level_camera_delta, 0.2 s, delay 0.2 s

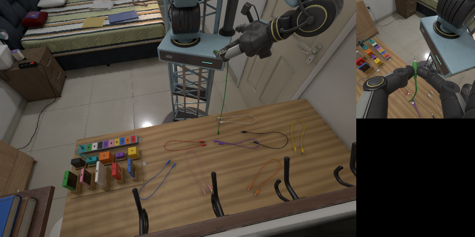R 149 371 560, -59 65 48, 62 -1 78, 1, tips 0 -14 174, 30 125 157, 0 11 178, -30 114 166. Camera 1016, -3 81 58, 100 4 0

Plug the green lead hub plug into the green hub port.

R421574530514472495499t500529483i500501499m500453467r500505496
